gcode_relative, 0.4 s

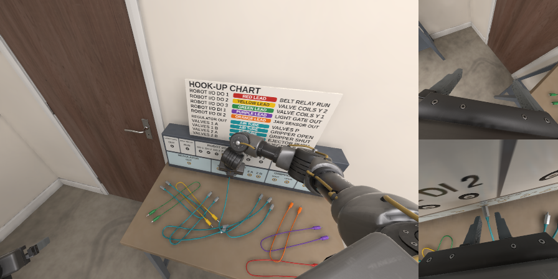R 597 -335 947, 33 -23 -92, -60 -80 -1, 30. L 493 432 1042, 68 10 -73, 15 -99 0, 110. Base. Head -22 40. Camera 130 -31 1625, 71 -28 -64, -37 -93 0

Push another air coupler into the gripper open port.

T1 G91 G1 X-48.6 Y-42.1 Z6.5 A-3.1 B-15.8 C-10.0 S29.8
